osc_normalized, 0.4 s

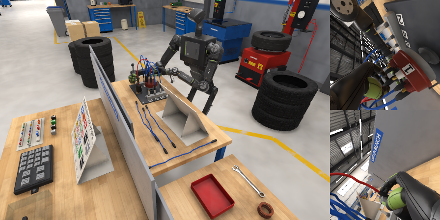R 571 -223 983, -3 99 12, 100 2 8, 9, tips 15 34 124, 24 58 125, 7 59 125, -10 43 56, -22 42 51. L 448 -174 994, 97 -23 -5, 23 97 3, 7, tips 13 -37 124, 22 -61 125, 0 -56 124, -10 -43 56, -22 -42 51. Base. Camera 1420 996 1708, -57 -58 -59, -71 70 0

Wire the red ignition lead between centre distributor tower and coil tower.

[0.000, 0.000, 0.000, 0.000, 0.000, 0.000, 1.00, 0.000, 0.000, 0.000, 0.002, 0.006, 0.000, 0.000, 0.000, 0.000, 0.000, 0.000, 0.000, 0.000, 0.000, 0.000, 0.003, 0.004, -0.061, 0.000, 0.000, 0.000, 1.00, 0.000, 0.000, 0.000, 0.000, 0.000, 0.000, 0.000, 0.000, 0.000, 0.000, 0.000, 0.000, 0.000, 0.000, 0.000, 0.000, 0.000, 0.000]
